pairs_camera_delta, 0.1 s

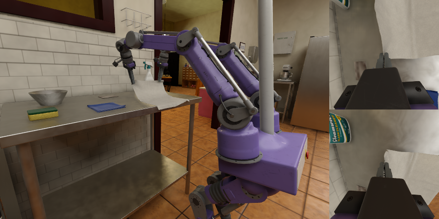R -41 -231 1208, -20 89 42, 67 44 -60, 2. L -213 -187 1039, 9 76 64, 67 43 -60, 2. Camera 1102, 2 -97 -25

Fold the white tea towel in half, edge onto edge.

R: position x=-3 y=+1 z=+3 grip=-2 | L: position x=-1 y=+0 z=+3 grip=-2
